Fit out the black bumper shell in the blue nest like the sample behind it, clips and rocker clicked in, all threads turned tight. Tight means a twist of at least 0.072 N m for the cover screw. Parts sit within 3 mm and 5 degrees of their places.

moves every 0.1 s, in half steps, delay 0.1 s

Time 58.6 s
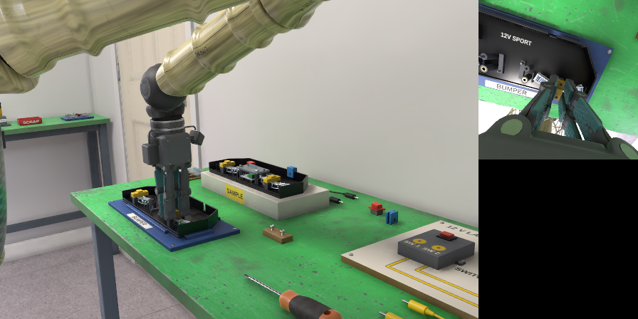C513 R463574472501600499554499416013e529469384

R500504500501500502509
hold
hold
R498500501
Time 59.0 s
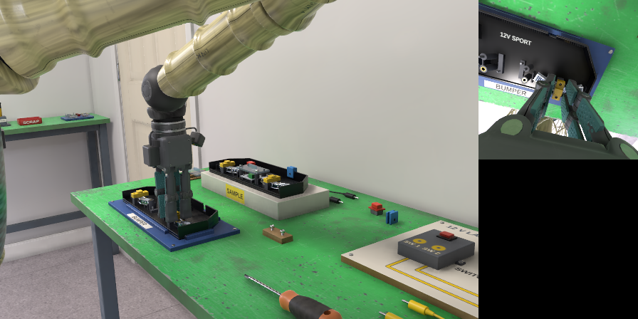C513 R463575472500600499554500416022e529469384

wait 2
R502492499
R507480502499498498500
R523462504499490498500e497486475
R542450509500482500500
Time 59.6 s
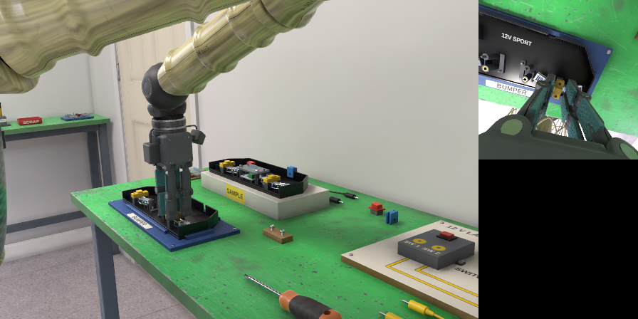C513 R464573472500600499554499416022e529468383

R569442512500472500500
R591442514500464500508
R605454517500458500500
R614470518500454500515e502512456
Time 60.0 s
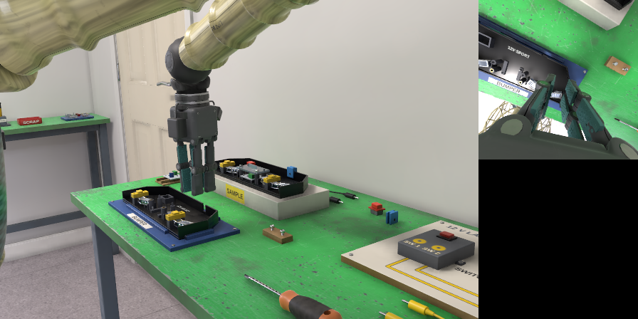C513 R478561475500600500570499428022e528464373

R621486520500452500500e505522468
R623496519501452497500e505524479
R621502520501450497500
R622502521499450498500
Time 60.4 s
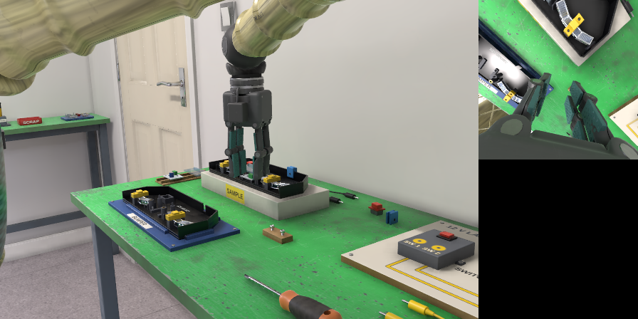C513 R503557479500600500590500457037e529468365

R622500521499452498500
R619502520501452497500
R619506518501452497500e508528514
R617510519501452497500
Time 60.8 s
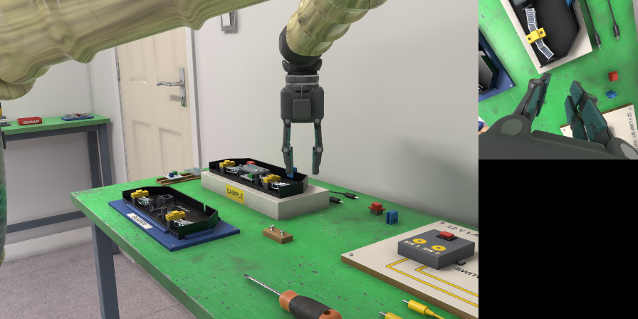C513 R529557483499600500600501492037e530472366

R611524521501454497500
R604532520499458498500
R587538515499464498500
R569538512500472496500
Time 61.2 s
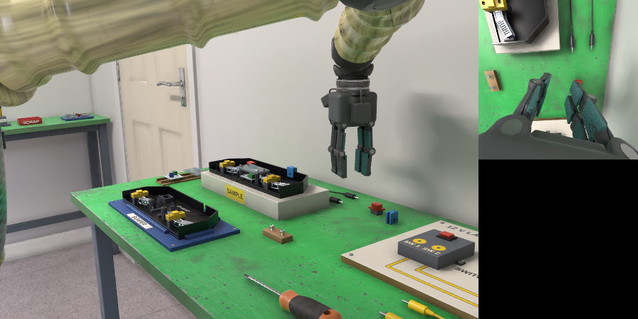C513 R554561487498600500597502525037e531479372

R546532508500480496500
R526522507501488497500
R510512505
R503504503
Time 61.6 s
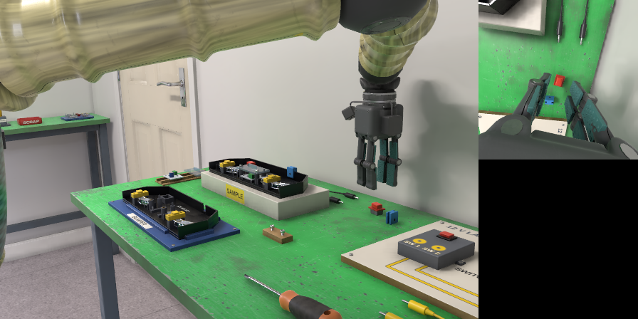C513 R565568489499600500592501540037e532483376

R501502502499500498500
R498504501
hold
hold
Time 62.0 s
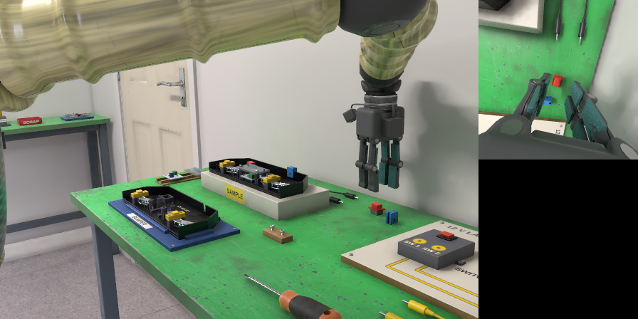C513 R565569489500600500591500541037e532484377

R498500501
hold
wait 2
R498512501500500500489
R497526499
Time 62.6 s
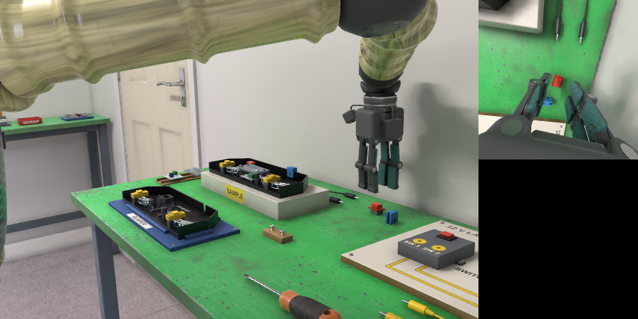C513 R565569489500600500591500541037e532484377

R497540499
R497542499
R498534501
R499518503
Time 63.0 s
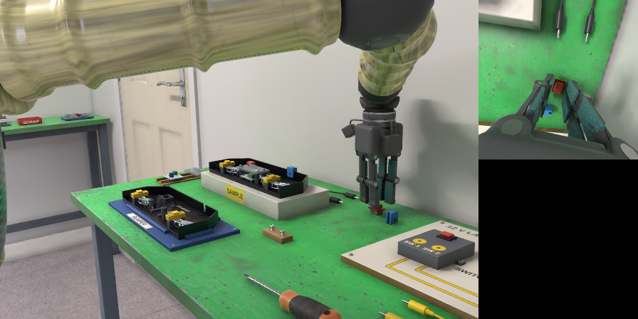C513 R565578489500600500591500541026e533487377

R498508501
hold
hold
R500498500500500500473
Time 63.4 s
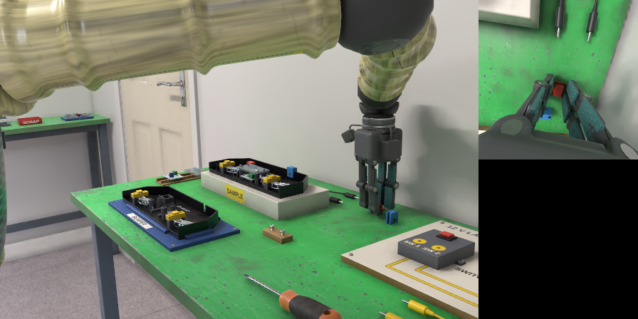C513 R565579489500600500591500541026e533488378

hold
hold
hold
hold
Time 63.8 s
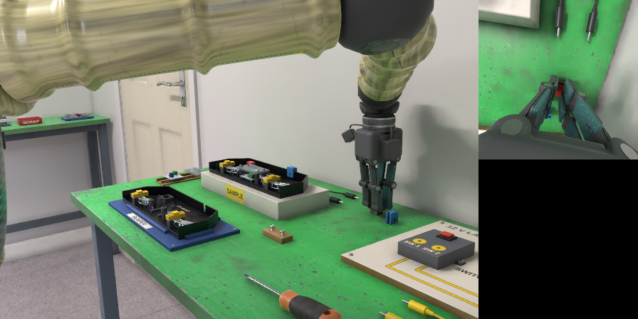C513 R565579489500600500591500541013e533488378

hold
R498492501
R494480502
R481462505e498490490
R465446509500498500500e497478493
R445432513e495464493
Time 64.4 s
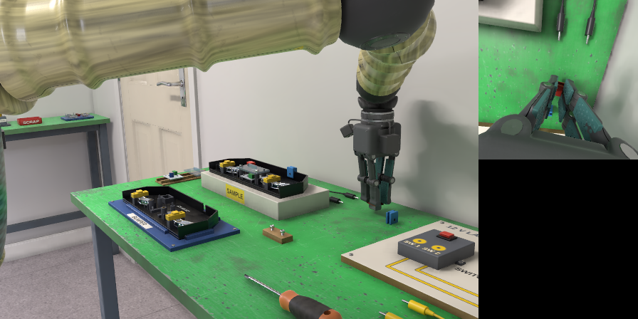C513 R563575489500600500591500541013e533487377

R429424517500498500500
R415430520498496501500
R405442522499496503500
R398462524499496503500
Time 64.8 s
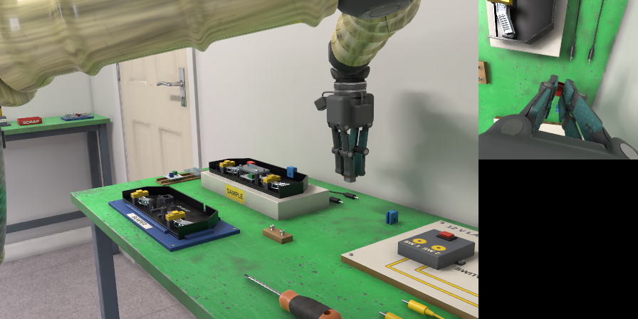C513 R549560492501600500590499543013e531478376

R393480524499496503500
R390492525500496500500
R388500526500496500500
R386500527499496503500e497494537
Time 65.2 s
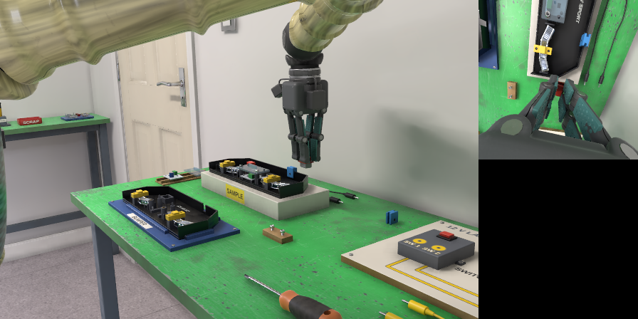C513 R527555497501600500589499545013e530472380

R386500527499496503500
R388500526501496502500
R390500525501496502500
R390500525501496502500
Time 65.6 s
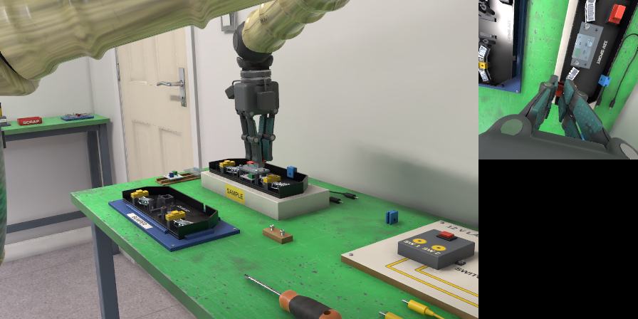C513 R503555503501600500588500548013e529470389

R392500525500494500500
R392500525e486492563
R392500525499496503500
R398506524499496503500
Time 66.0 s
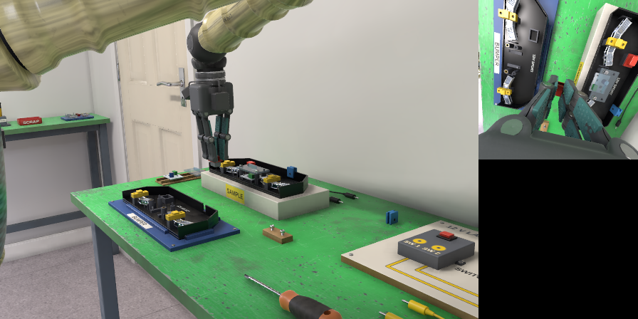C513 R479555508501600500586499551013e526467402

R406512523501496502500
R421526518
R439538513500498500500
R461548509
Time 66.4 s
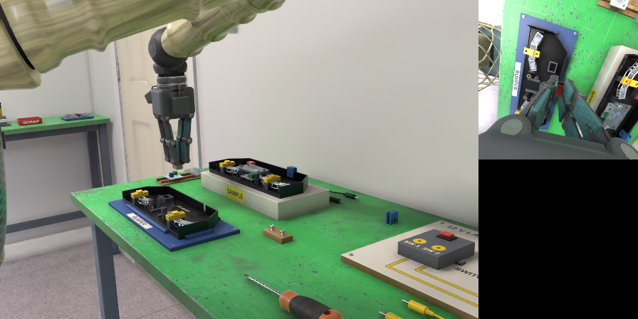C513 R459558513500600499585500553013e522466416

R479550506e499532526
R490542502
R496532500
R498520501
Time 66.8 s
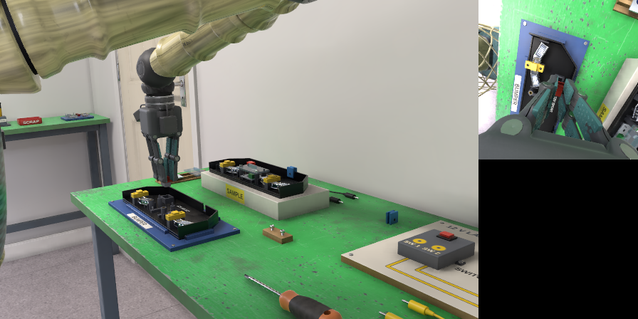C513 R453568514500600499585500553013e521472423

R498512501500498500500
R500506500
hold
R500502500
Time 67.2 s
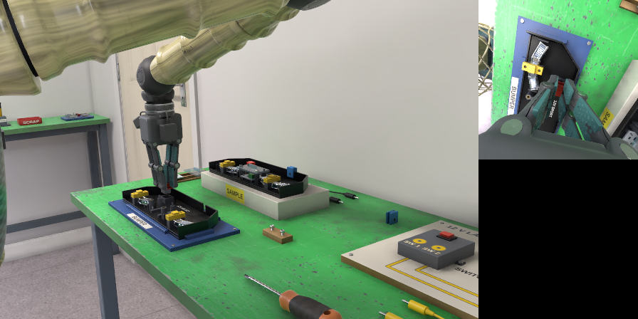C513 R453571514500600499584500554013e521473424

R498504501
hold
hold
R500500500
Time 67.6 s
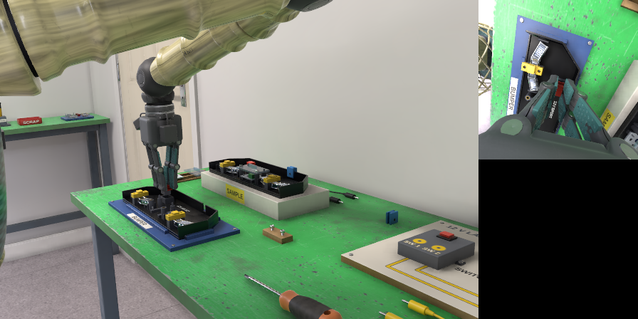C513 R453572514500600499584500554013e521474424

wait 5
R502502499
R501504497501500502500
R501504497
R502504499
R500504500
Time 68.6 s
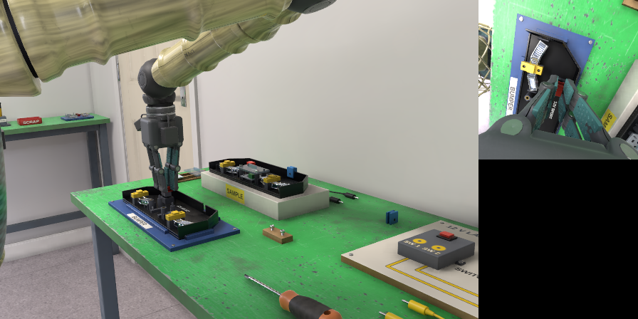C513 R453572514499600500584501554013e522475423

R498506501
R500506500
R500506500
hold
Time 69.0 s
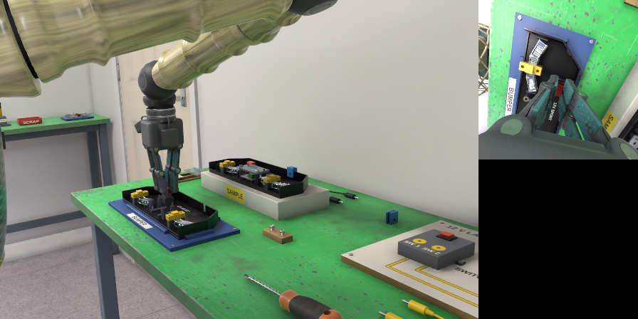C513 R453574514499600500584501554013e522475424

hold
hold
R500504500
R500510500
R500514500
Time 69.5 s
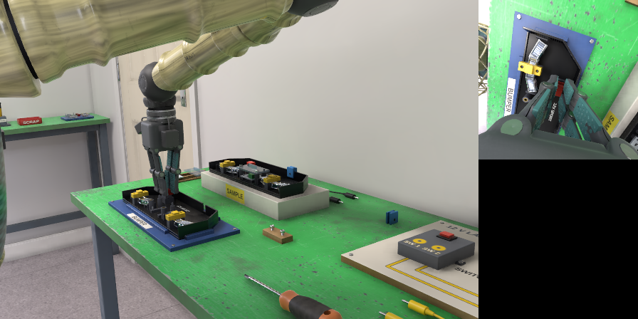C513 R453574514499600500584501554013e522476424

R500514500
R500516500
R500522500
R500526500
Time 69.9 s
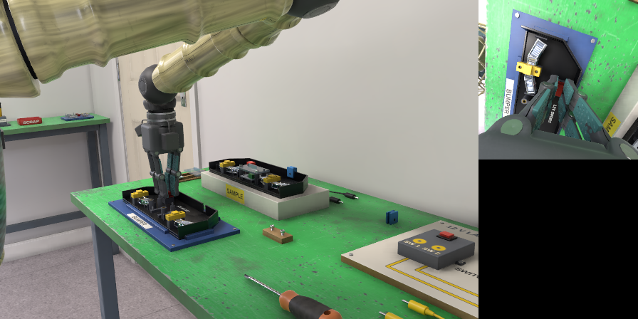C513 R453575514500600500584500554013e522476424

R500530500
hold
R500528500
R500516500
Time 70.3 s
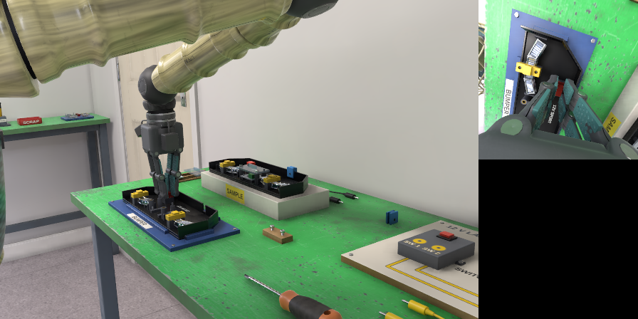C513 R453576514500600500584500554013e522476425

R500502500
R500496500
R500492500
hold
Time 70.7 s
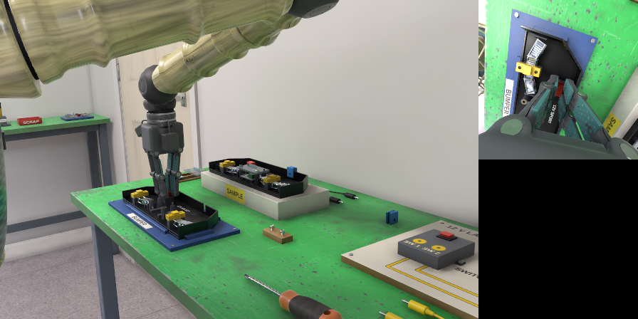C513 R453576514500600500584501554013e522476424

hold
hold
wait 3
R500502500
R498506501500500500510
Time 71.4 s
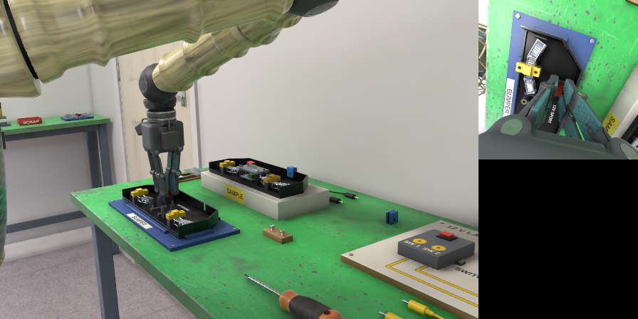C513 R453575514499600500584501554013e522476424

R498504501500500500506
hold
hold
hold
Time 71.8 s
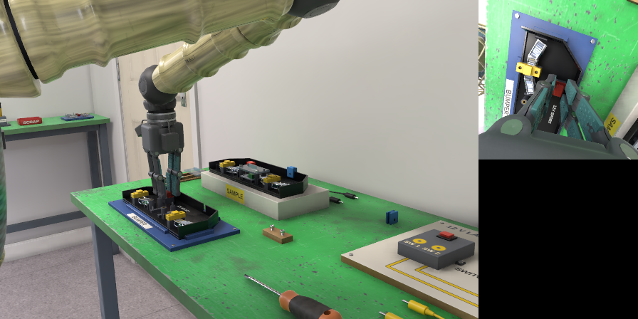C513 R453576514499600500584501554019e522476424

hold
R502492499
R506482498499502498500
R521468492500508500500
R537458486500514500500e511482457
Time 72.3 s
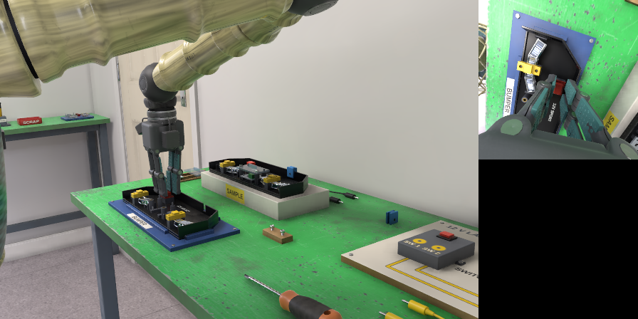C513 R454574514500600500584500554019e522475424

R562450478500522500500e518480435
R584448472498530501506
R597454467498536501500
R602466465500538500512
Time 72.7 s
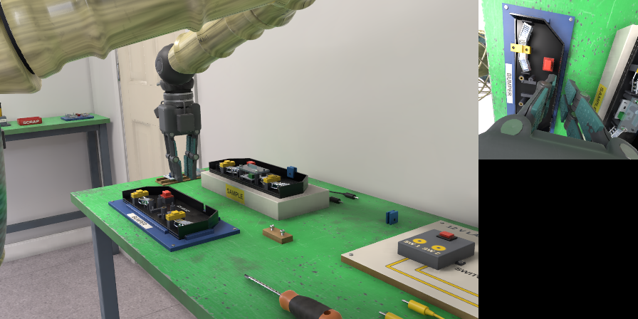C513 R466564509499600500592501540019e525470411

R607480465500540500500
R610490464500542500519
R610498464499542498500e510506427
R610500464499540498500e508508432
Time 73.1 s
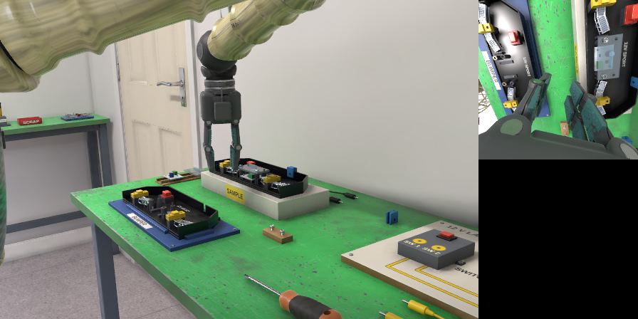C513 R489559502499600500599501511038e528468393

R610500464499540498500e506508438
R608500463499540498500
R608500463499540498500
R608498464500540500500
